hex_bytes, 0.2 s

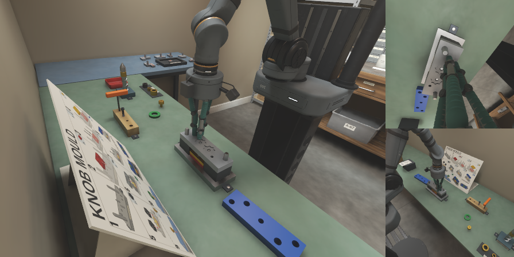R 46 360 522, 0 100 0, -19 0 98, 11. Base. Camera 1266, 4 55 83, 100 -7 0

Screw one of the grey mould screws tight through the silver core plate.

80080080080280FD2BFFE800800800
